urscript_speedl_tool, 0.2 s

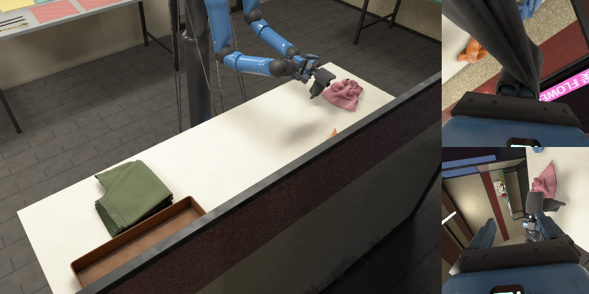R 409 924 1491, 78 31 55, -26 95 -18, 85. L 517 1058 1594, 65 20 -74, 62 -70 35, 8. Base. Camera 1246, 0 69 72, 100 0 0

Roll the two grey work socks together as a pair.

speedl(in_tool([0.000, 0.000, 0.000, 0.00, 0.00, 0.00]), a=5) # right
rq_move(23) # right
speedl(in_tool([0.027, -0.028, 0.001, 0.08, 0.07, 1.14]), a=5) # left
rq_move(255) # left
set_base([0.000, 0.000, 0.00])
